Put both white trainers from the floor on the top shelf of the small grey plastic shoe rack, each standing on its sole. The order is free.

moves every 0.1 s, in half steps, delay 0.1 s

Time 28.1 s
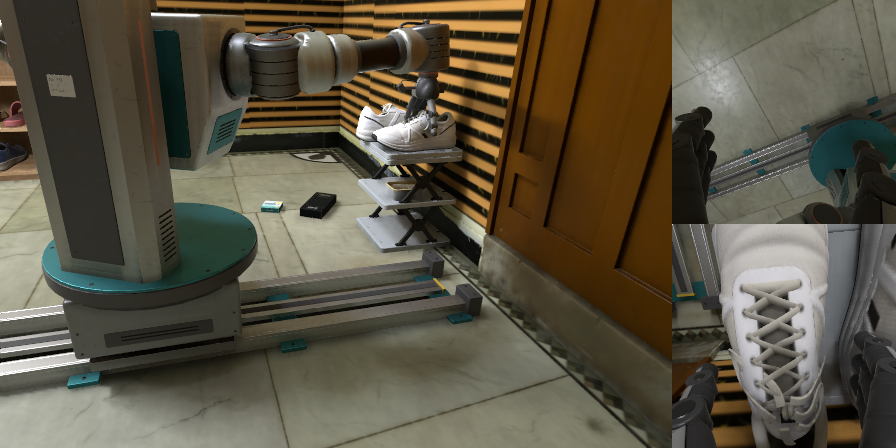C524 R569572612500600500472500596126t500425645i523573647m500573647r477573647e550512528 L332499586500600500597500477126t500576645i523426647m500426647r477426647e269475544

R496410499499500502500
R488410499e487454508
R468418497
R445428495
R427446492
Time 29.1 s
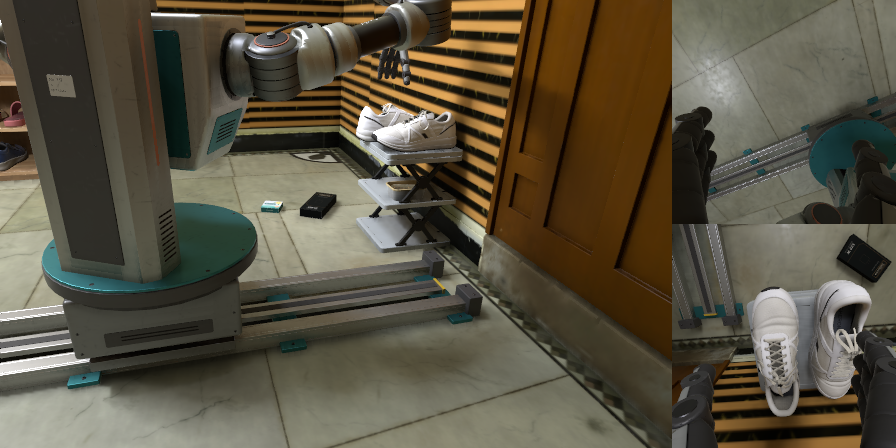C524 R542536609500600500472500596126t500424645i523574647m500574646r477574646e548496526 L332499586500600500597500477126t500576645i523426647m500426647r477426647e269475544

R431480493
R452484495
R477492498
hold
hold
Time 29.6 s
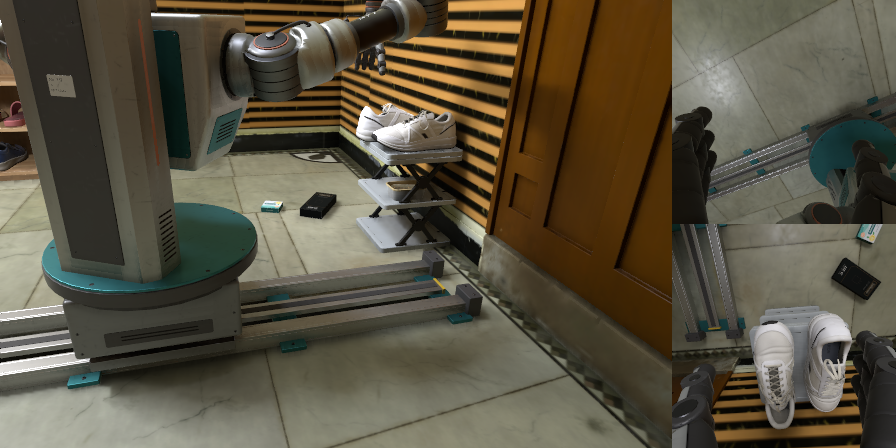C524 R526530608500600500472500596126t500424645i523574647m500574646r477574646e546492526 L332499586500600500597500477126t500576645i523426647m500426647r477426647e269475544

hold
hold
hold
hold
hold
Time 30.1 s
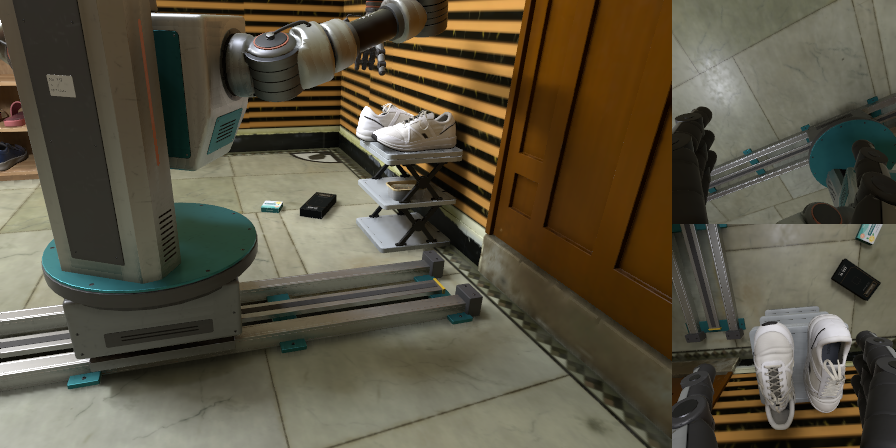C524 R526530608500600500472500596126t500424645i523574647m500574646r477574646e546492527 L332499586500600500597500477126t500576645i523426647m500426647r477426647e269475544

hold
hold
hold
